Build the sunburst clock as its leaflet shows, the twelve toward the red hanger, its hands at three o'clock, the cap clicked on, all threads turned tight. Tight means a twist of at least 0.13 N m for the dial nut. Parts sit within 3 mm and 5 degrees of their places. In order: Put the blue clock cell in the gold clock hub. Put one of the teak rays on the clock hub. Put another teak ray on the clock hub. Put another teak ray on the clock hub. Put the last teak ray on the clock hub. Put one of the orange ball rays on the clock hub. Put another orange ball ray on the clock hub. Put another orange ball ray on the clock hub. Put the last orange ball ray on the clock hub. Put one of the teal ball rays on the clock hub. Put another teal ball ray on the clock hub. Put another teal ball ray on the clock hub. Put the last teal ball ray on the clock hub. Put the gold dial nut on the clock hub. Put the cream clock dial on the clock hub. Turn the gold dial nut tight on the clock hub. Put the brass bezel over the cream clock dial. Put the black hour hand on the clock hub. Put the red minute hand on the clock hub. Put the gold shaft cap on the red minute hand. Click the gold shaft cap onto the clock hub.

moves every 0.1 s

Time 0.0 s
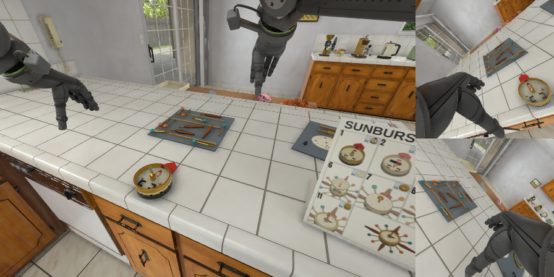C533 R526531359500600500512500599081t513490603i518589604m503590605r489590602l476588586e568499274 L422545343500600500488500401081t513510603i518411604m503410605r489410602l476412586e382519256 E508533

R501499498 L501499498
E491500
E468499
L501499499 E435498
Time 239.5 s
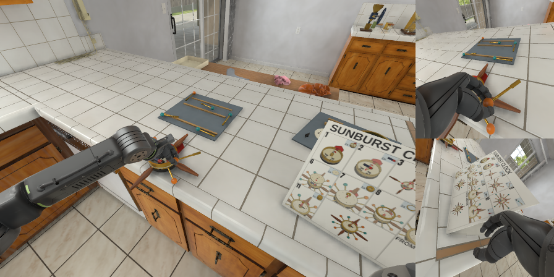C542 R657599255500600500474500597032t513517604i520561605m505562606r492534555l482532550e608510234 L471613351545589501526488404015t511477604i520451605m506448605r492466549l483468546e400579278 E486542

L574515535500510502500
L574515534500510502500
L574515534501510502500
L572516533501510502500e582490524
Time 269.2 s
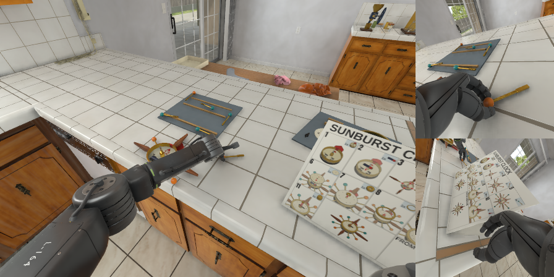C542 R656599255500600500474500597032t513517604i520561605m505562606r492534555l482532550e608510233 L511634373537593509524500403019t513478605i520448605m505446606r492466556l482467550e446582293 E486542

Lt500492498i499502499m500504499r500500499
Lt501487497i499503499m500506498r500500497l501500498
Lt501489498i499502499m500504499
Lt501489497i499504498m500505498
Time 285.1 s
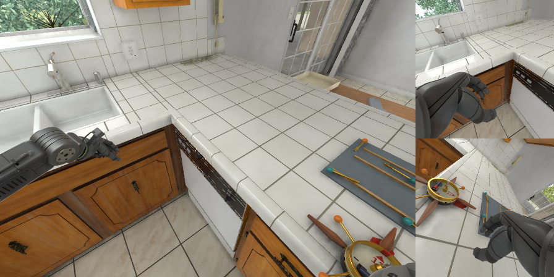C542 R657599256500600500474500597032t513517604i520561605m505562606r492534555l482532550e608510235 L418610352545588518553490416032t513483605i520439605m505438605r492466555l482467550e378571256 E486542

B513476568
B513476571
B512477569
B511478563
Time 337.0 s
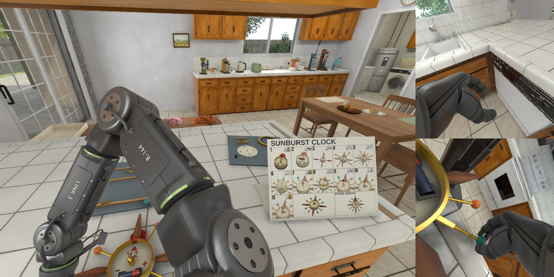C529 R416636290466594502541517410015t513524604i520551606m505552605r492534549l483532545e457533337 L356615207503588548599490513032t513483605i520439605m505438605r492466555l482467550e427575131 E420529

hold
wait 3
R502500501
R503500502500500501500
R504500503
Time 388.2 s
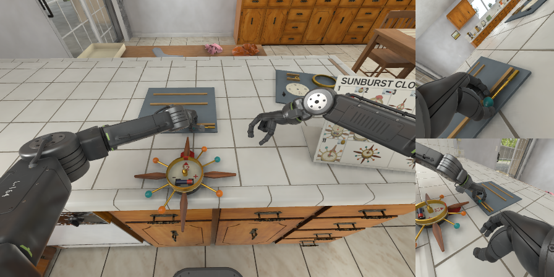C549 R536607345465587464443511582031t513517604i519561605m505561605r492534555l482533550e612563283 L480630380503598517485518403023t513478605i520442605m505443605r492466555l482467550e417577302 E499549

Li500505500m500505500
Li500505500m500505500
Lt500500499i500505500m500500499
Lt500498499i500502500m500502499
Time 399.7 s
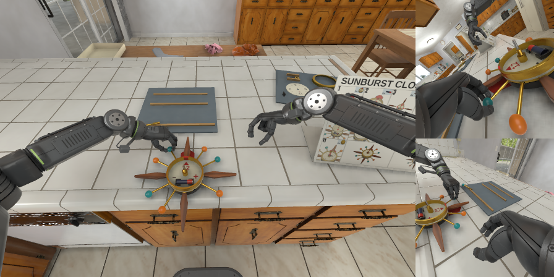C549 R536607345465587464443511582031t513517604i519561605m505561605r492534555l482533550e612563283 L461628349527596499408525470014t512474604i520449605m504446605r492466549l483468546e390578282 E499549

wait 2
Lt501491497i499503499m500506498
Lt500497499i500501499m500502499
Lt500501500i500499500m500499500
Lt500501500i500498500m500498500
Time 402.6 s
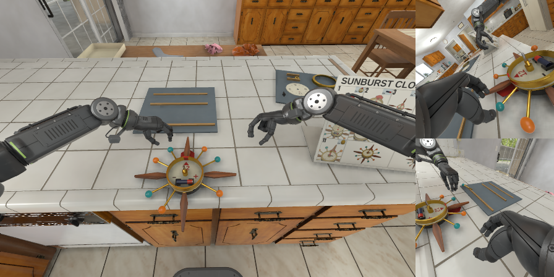C549 R536607345465587464443511582031t513517604i519561605m505561605r492534555l482533550e612563283 L456617350526597500409525466034t512484604i520437605m505437606r492466555l482467550e387572281 E499549

L474498523501473502500
L471497527501469502500
L469498529501467503500e493484496
L468497530501465503500
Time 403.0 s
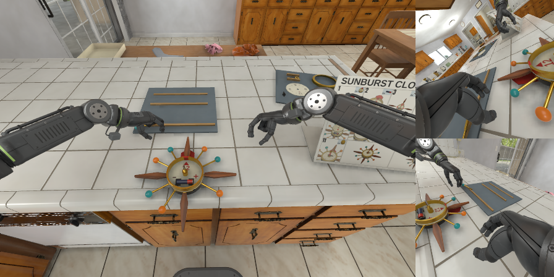C549 R536607345465587464443511582031t513517604i519561605m505561605r492534555l482533550e612563283 L448617359522597508424522439035t512484604i520437605m505437606r492466555l482467550e384568278 E499549

L468497530501465504500
L468497529501465504500
L469496530501466503500
L469496530501466503500
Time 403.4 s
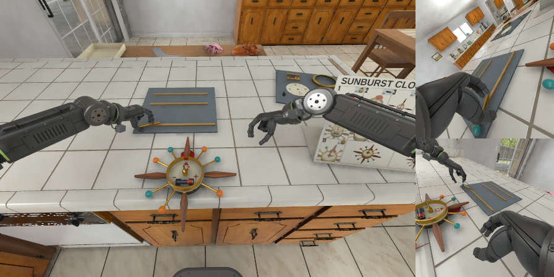C549 R536607345465587464443511582031t513517604i519561605m505561605r492534555l482533550e612563283 L436617369513598515452520414035t512484604i520437605m505437606r492466555l482467550e383564279 E499549

L469496531500465503500
L469497531500465504500
L470497530500467503500
L475498525500472503500
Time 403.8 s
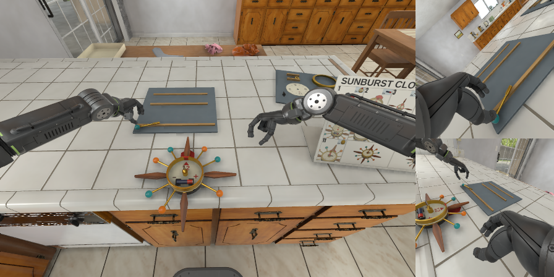C549 R536607345465587464443511582031t513517604i519561605m505561605r492534555l482533550e612563283 L426616379504598517487518402035t512484604i520437605m505437606r492466555l482467550e386564283 E499549

L480498519500478502500
L488499511500486502500
L494499505
L498499501500497501500
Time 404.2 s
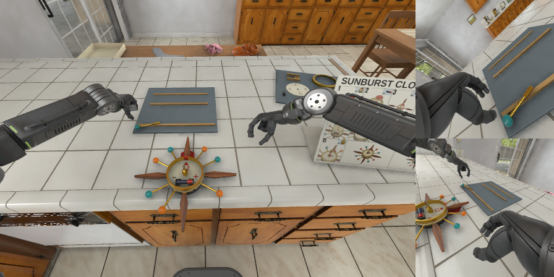C549 R536607345465587464443511582031t513517604i519561605m505561605r492534555l482533550e612563283 L421616384499598517506517402035t512484604i520437605m505437606r492466555l482467550e389565286 E499549

hold
hold
hold
hold
L501509491500499500500
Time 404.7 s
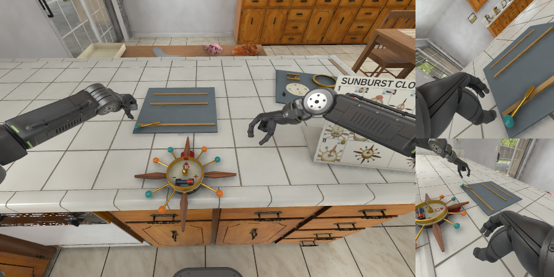C549 R536607345465587464443511582031t513517604i519561605m505561605r492534555l482533550e612563283 L421616384499598517506517402035t512484604i520437605m505437606r492466555l482467550e390565286 E499549

L502520484500498500500
L502529481500498500500e496510493
L502532484500498500500
L500530490
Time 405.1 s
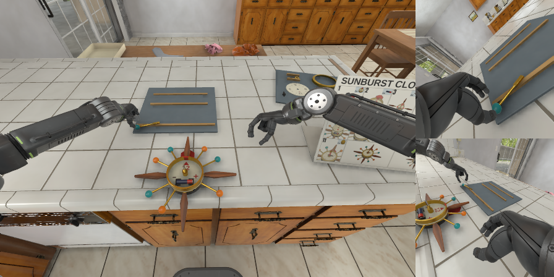C549 R536607345465587464443511582031t513517604i519561605m505561605r492534555l482533550e612563283 L421625380498598517509517402035t512484604i520437605m505437606r492466555l482467550e388568284 E499549

L500526496
L500517499
hold
hold
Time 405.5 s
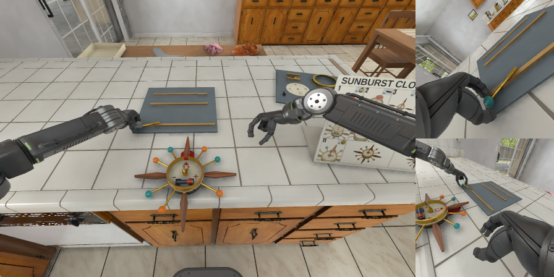C549 R536607345465587464443511582031t513517604i519561605m505561605r492534555l482533550e612563283 L421630379498599517509517402035t512484604i520437605m505437606r492466555l482467550e389571284 E499549

hold
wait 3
Lt500495500i500505500m500506500
hold
Li500505500
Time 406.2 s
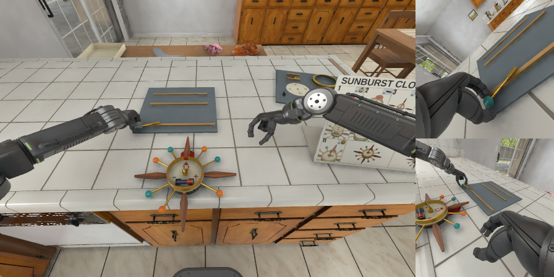C549 R536607345465587464443511582031t513517604i519561605m505561605r492534555l482533550e612563283 L421630379498599517509517402028t512481604i520440605m505441606r492466555l482467550e389571284 E499549

Lt500496500i500506500m500506500
Lt500497500i500505500m500506500
Lt500497501i500506500m500506500
Lt500497501i500506500m500506500
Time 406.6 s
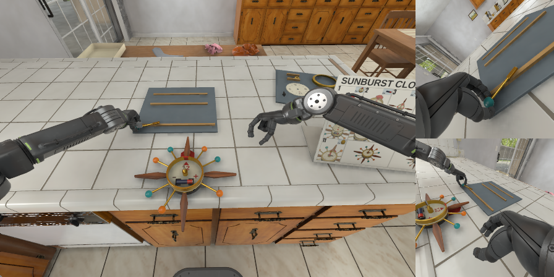C549 R536607345465587464443511582031t513517604i519561605m505561605r492534555l482533550e612563283 L421630379498599517509517402019t513478604i520446606m505447606r492466555l482467550e389571284 E499549

Lt500501500i500506500m500501500
Lm500500499
L500500499t501490498i499503499m500504498l500500499
Lt502482496i498505498m500507497r500500498l500500498
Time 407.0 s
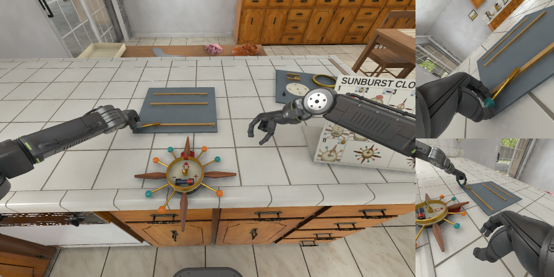C549 R536607345465587464443511582031t513517604i519561605m505561605r492534555l482533550e612563283 L421630379498599517509517402018t512479605i521449606m505448605r492466555l482467550e389571284 E499549

Lt501485497i499503498m500506498
Lt501486496i499506497m500506497r500500497l501500498
Li499507497m500507497l501500498
Lt501486496r500500498
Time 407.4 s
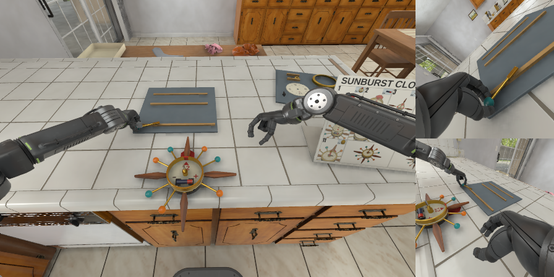C549 R536607345465587464443511582031t513517604i519561605m505561605r492534555l482533550e612563283 L421630379498599517509517402015t513476605i520449605m506449605r492466552l483467548e389571284 E499549

Lr500500498l500500498
Lm499508497r500500498l500500498
Lt501485495r500500498
Lr499500498l501501500
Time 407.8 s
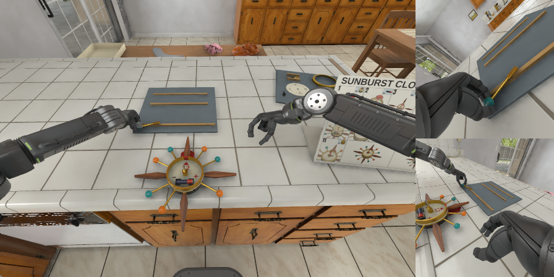C549 R536607345465587464443511582031t513517604i519561605m505561605r492534555l482533550e612563283 L421630379498599517509517402015t513476605i520449605m505449605r492466550l482467545e389571284 E499549

hold
hold
hold
Lt501485496
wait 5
R509495489 L500488499
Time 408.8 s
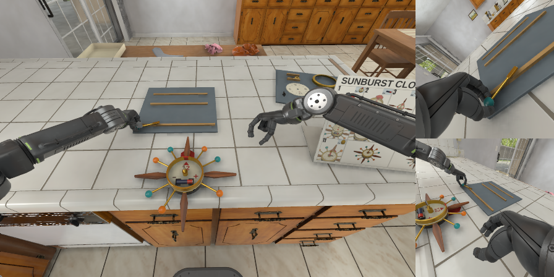C549 R536607345465587464443511582031t513517604i519561605m505561605r492534555l482533550e612563283 L421630379498599517509517402015t513476605i520449605m505449605r491467549l483468546e389571284 E499549

R520490477 L499477500
R535485463 L493462503
R546481453 L486452508
R553478447 L475446516
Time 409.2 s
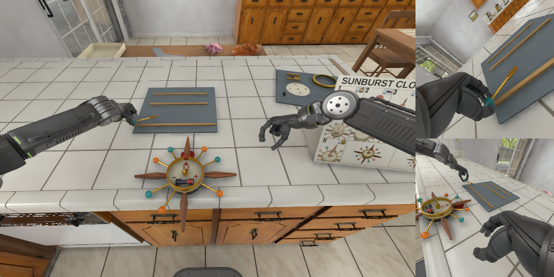C549 R545603336465587465444511582031t513517604i519561605m505561605r492534555l482533550e619560272 L419621380498599517509517402015t513476605i520449605m505449605r491467549l483468546e388567283 E499549

R553478447 L466445523e502475508
R546481454 L460446527e505475510
R535485464 L457446529
R522490477 L457447529
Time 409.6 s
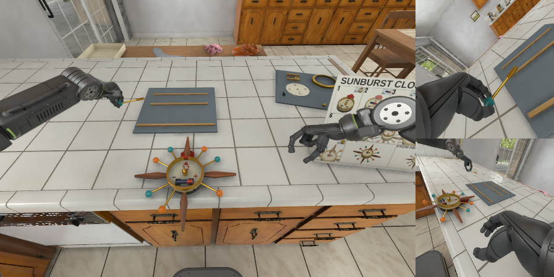C549 R561597321465587465444510582031t513517604i519561605m505561605r492534555l482533550e626554253 L407603389498599517509517402015t513476605i520449605m505449605r491467549l483468546e388559287 E499549

L459449528
L465457523
L473466518
L483479510
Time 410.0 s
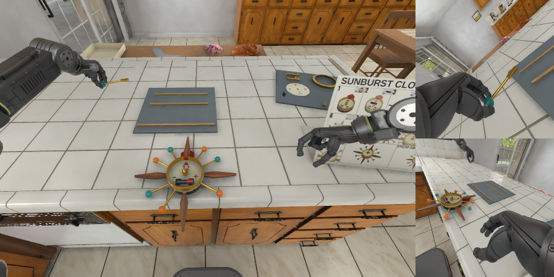C549 R564596318465587464443511582031t513517604i519561605m505561605r492534555l482533550e627553249 L395589397499599516509516402015t513476605i520449605m505449605r491467549l483468546e394554292 E499549

hold
hold
R500500498
hold
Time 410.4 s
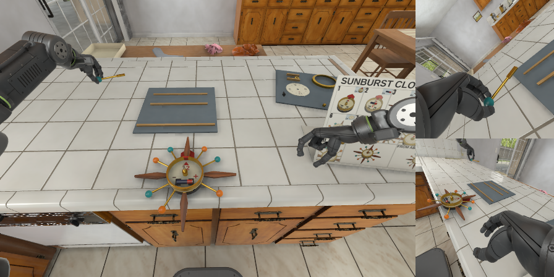C549 R564596318465587464443511582031t513517604i519561605m505561605r492534555l482533550e627553249 L393586399498599517509517402015t513476605i520449605m505449605r491467549l483468546e395553293 E499549

hold
hold
R500499499
hold
hold
R501499499
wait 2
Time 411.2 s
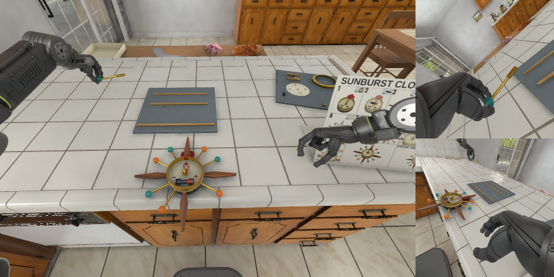C549 R564596318465587464443511582031t513517604i519561605m505561605r492534555l482533550e627553249 L393586399498599517509517402015t513476605i520449605m505449605r491467549l483468546e395553293 E499549

L500499498
hold
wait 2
B500496500
B500490500
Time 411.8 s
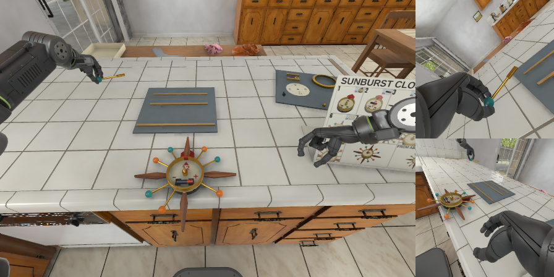C549 R565596318465587464443511582031t513517604i519561605m505561605r492534555l482533550e627553249 L393586399498599517509517402015t513476605i520449605m505449605r491467549l483468546e396553293 E499549

B501483500
B501475500
B501468501
B502462501
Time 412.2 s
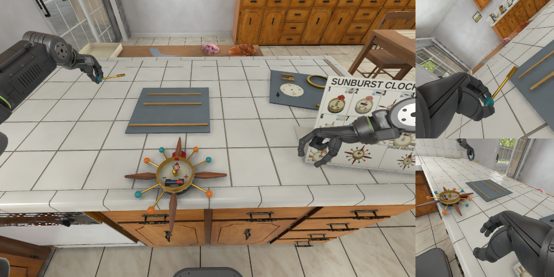C549 R565596318465587464443511582031t513517604i519561605m505561605r492534555l482533550e628553248 L394586399498599517509517402015t513476605i520449605m505449605r491467549l483468546e396553293 E499549

B502456501
B502451501
B502446501
B503442500
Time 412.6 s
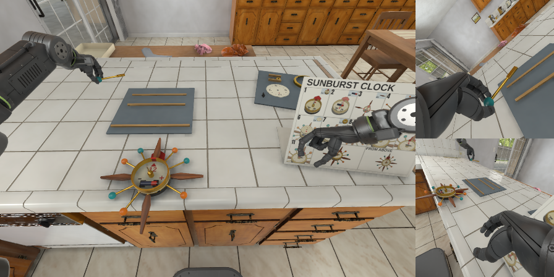C549 R564596318465587464443511582031t513517604i519561605m505561605r492534555l482533550e630553249 L393586399498599517509517402015t513476605i520449605m505449605r491467549l483468546e399553294 E499549

B503438501
B503436501
B503434501
B503432501
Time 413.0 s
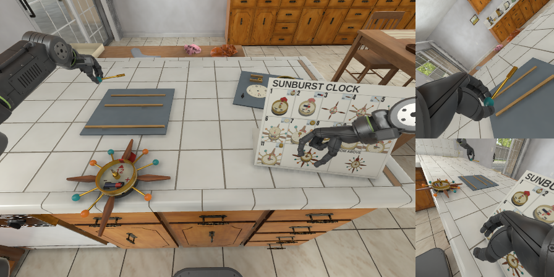C549 R564596318465587464443511582031t513517604i519561605m505561605r492534555l482533550e627553249 L393586399498599517509517402015t513476605i520449605m505449605r491467549l483468546e395553293 E499549

B503432501
B503433501
B503434501
B503436501
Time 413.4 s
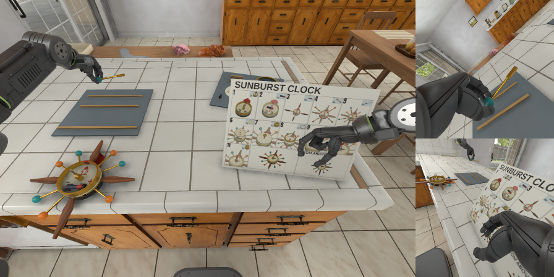C549 R564596318465587464443511582031t513517604i519561605m505561605r492534555l482533550e626553249 L393586399498599517509517402015t513476605i520449605m505449605r491467549l483468546e395553293 E499549

B503439501
B502442501
B502447501
B502452501
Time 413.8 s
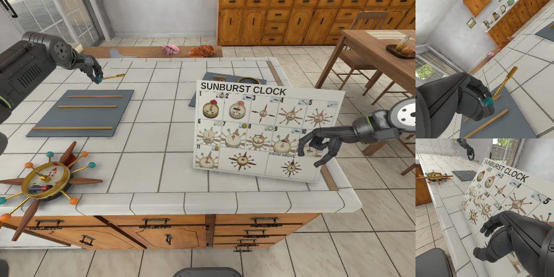C549 R564596318465586464443511582031t513517604i519561605m505561605r492534555l482533550e626553248 L393586398498599517509517402015t513476605i520449605m505449605r491467549l483468546e394553293 E499549

B502457500
B502463500
B502470501
B501477501
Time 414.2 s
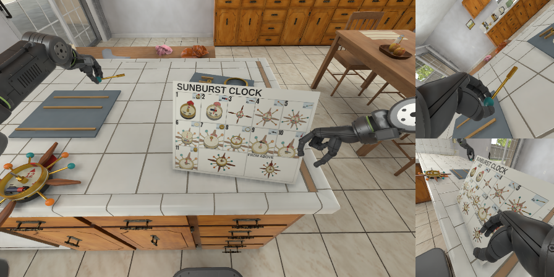C549 R564596318465586464443511582031t513517604i519561605m505561605r492534555l482533550e626553249 L393586398498599517509517402015t513476605i520449605m505449605r491467549l483468546e394553293 E499549

B500484500
B500491500
B501495500
B501491500
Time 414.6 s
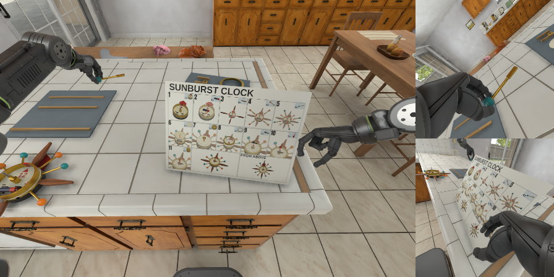C549 R564596318465587464443511582031t513517604i519561605m505561605r492534555l482533550e626553249 L393586399498599517509517402015t513476605i520449605m505449605r491467549l483468546e395553294 E499549

B502481500
B504471500
B506461500
B507452500
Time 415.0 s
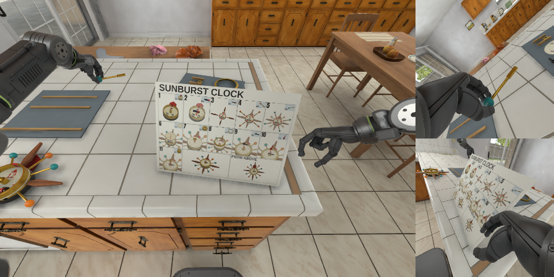C549 R565596318466587464443511582031t513517604i519561605m505561605r492534555l482533550e631553249 L394587399499599517509517402015t513476605i520449605m505449605r491467549l483468546e400553294 E499549

B507446500
B508442500
B508439500
B508438500
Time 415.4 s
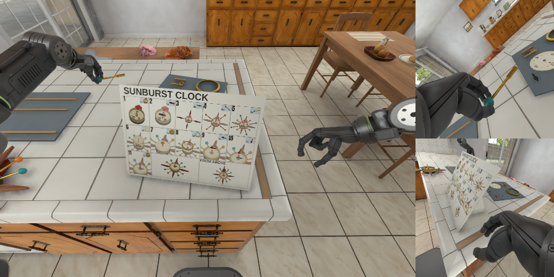C549 R564596318465587464443511582031t513517604i519561605m505561605r492534555l482533550e627553249 L393586399498599517509517402015t513476605i520449605m505449605r491467549l483468546e395553293 E499549

B508439500
B508442500
B507447500
B506454500
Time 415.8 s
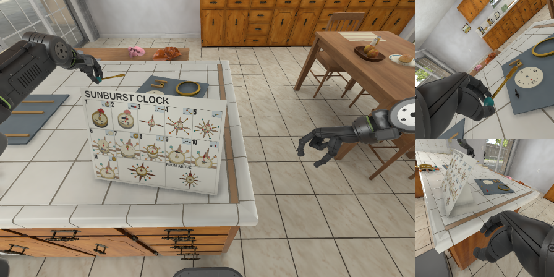C549 R564596318465586464443511582031t513517604i519561605m505561605r492534555l482533550e626553248 L393586398498599517509517402015t513476605i520449605m505449605r491467549l483468546e394553293 E499549

B505462500
B504472500
B503482500
hold
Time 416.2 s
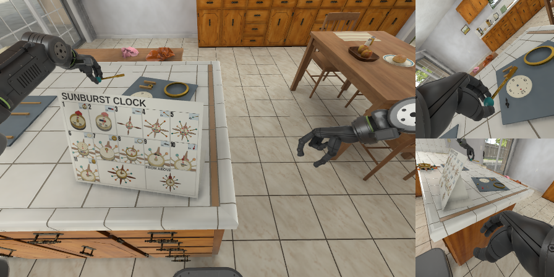C549 R564596318465586464443511582031t513517604i519561605m505561605r492534555l482533550e625553249 L392586398498599517509517402015t513476605i520449605m505449605r491467549l483468546e394553293 E499549

hold
L497500498
hold
hold
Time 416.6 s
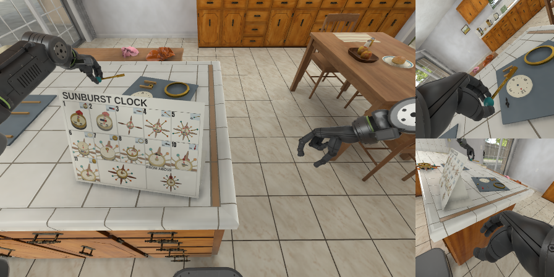C549 R565596318465587464443511582031t513517604i519561605m505561605r492534555l482533550e627553249 L393586398498599517509517402015t513476605i520449605m505449605r491467549l483468546e396553293 E499549

hold
hold
hold
hold
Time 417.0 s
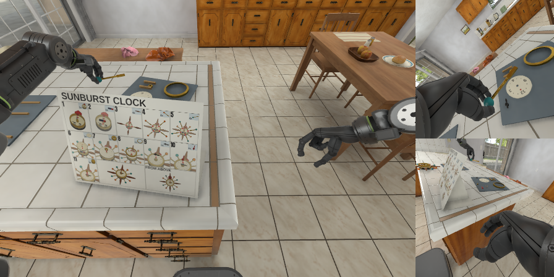C549 R564596318465586464443511582031t513517604i519561605m505561605r492534555l482533550e626553249 L393586399498599517509517402015t513476605i520449605m505449605r491467549l483468546e395553293 E499549

E502500
E515496
E541489
E573480
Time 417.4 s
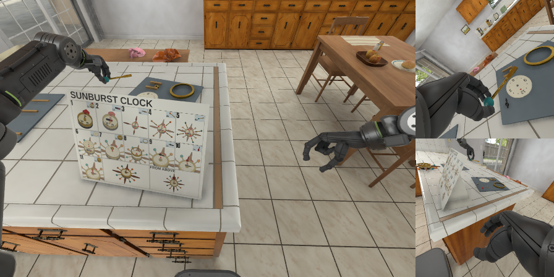C548 R569596314463587466448511585031t513517604i519561605m505561605r492534555l482533550e627554241 L403586404499599517503517402015t513476605i520449605m505449605r491467549l483468546e399553299 E503548

E604471
E629464
E645459
E651457
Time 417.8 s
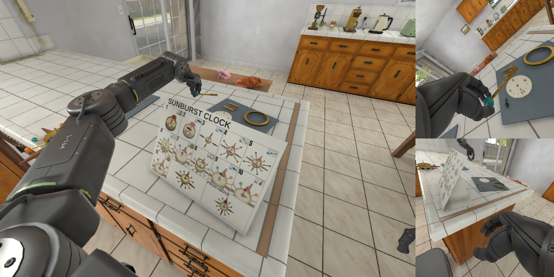C540 R600599268451587488496511599031t513517604i519561605m505561605r492534555l482533550e615556175 L499589427507599515455517412015t513476605i520449605m505449605r491467549l483468546e444556337 E532540

E645459
E628464
E602471
E568481
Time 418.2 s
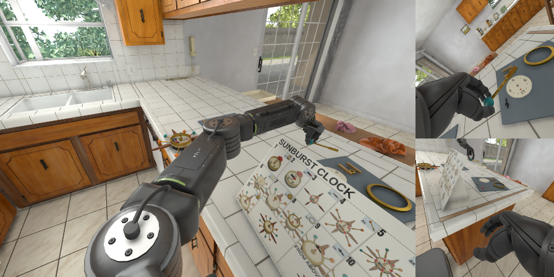C531 R604602204453587517551511585031t513517604i519561605m505561605r492534555l482533550e566560119 L606592393515599509414517451015t513476605i520449605m505449605r491467549l483468546e511559348 E565531

hold
hold
hold
hold
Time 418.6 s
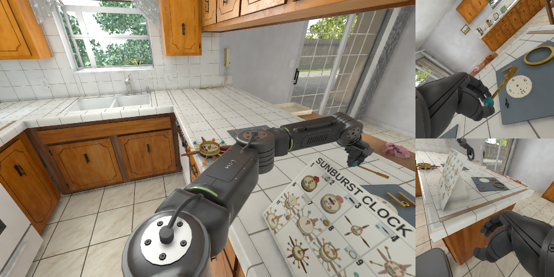C529 R600603191455587523561511578031t513517604i519561605m505561605r492534555l482533550e551560111 L626593378516599507409517463015t513476605i520449605m505449605r491467549l483468546e526560345 E572529

hold
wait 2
B499501499
B497505498
B496507497
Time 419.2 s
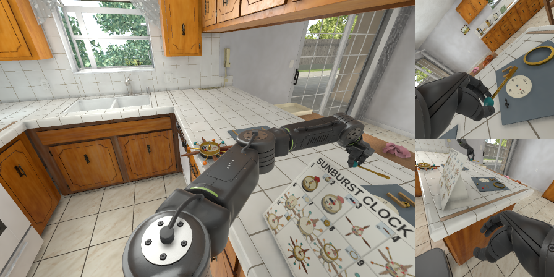C529 R599603191455586523561511578031t513517604i519561605m505561605r492534555l482533550e551560111 L626593378515599507409517463015t513476605i520449605m505449605r491467549l483468546e526560346 E572529

hold
hold
hold
hold
